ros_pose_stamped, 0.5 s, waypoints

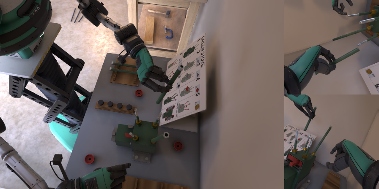R 444 -367 230, 59 49 -64, 68 14 72, 20, tips 15 23 124, 15 71 125, 7 43 74, -10 40 66, -21 39 60. L 548 -116 386, 92 -15 -35, 10 98 -15, 9, tips 16 -35 124, 24 -59 126, 6 -59 125, -10 -42 56, -22 -41 51. Base. Camera 511 -445 883, -7 49 -87, 99 17 2
right_pose: {position: {x: 0.4438, y: -0.3667, z: 0.2299}, orientation: {x: 0.513, y: 0.747, z: 0.407, w: 0.112}}
right_gripper: {position: 0.0196}
right_thumb: {thumb_x: 0.0149, thumb_y: 0.0226, thumb_z: 0.1245}
right_index: {index_x: 0.0149, index_y: 0.0711, index_z: 0.1250}
right_middle: {middle_x: 0.0065, middle_y: 0.0434, middle_z: 0.0741}
right_ring: {ring_x: -0.0098, ring_y: 0.0397, ring_z: 0.0661}
right_little: {little_x: -0.0211, little_y: 0.0389, little_z: 0.0597}
left_pose: {position: {x: 0.5483, y: -0.1163, z: 0.3862}, orientation: {x: 0.000, y: 0.822, z: -0.093, w: 0.562}}
left_gripper: {position: 0.0090}
left_thumb: {thumb_x: 0.0156, thumb_y: -0.0351, thumb_z: 0.1243}
left_index: {index_x: 0.0237, index_y: -0.0592, index_z: 0.1255}
left_middle: {middle_x: 0.0061, middle_y: -0.0589, middle_z: 0.1255}
left_ring: {ring_x: -0.0100, ring_y: -0.0419, ring_z: 0.0562}
left_little: {little_x: -0.0217, little_y: -0.0413, little_z: 0.0508}
base: {forward: 0.0000, left: 0.0000, turn_left: 0.000}

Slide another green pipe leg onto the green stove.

right_pose: {position: {x: 0.4439, y: -0.3663, z: 0.2295}, orientation: {x: 0.517, y: 0.745, z: 0.408, w: 0.108}}
right_gripper: {position: 0.0198}
right_thumb: {thumb_x: 0.0148, thumb_y: 0.0227, thumb_z: 0.1245}
right_index: {index_x: 0.0148, index_y: 0.0708, index_z: 0.1250}
right_middle: {middle_x: 0.0065, middle_y: 0.0435, middle_z: 0.0743}
right_ring: {ring_x: -0.0098, ring_y: 0.0398, ring_z: 0.0661}
right_little: {little_x: -0.0209, little_y: 0.0388, little_z: 0.0598}
left_pose: {position: {x: 0.5618, y: -0.1500, z: 0.3868}, orientation: {x: 0.002, y: 0.789, z: -0.096, w: 0.606}}
left_gripper: {position: 0.0000}
left_thumb: {thumb_x: 0.0164, thumb_y: -0.0498, thumb_z: 0.1197}
left_index: {index_x: 0.0225, index_y: -0.0523, index_z: 0.1233}
left_middle: {middle_x: 0.0061, middle_y: -0.0513, middle_z: 0.1223}
left_ring: {ring_x: -0.0105, ring_y: -0.0414, ring_z: 0.0566}
left_little: {little_x: -0.0210, little_y: -0.0405, little_z: 0.0512}
base: {forward: -0.0001, left: -0.0003, turn_left: 0.000}
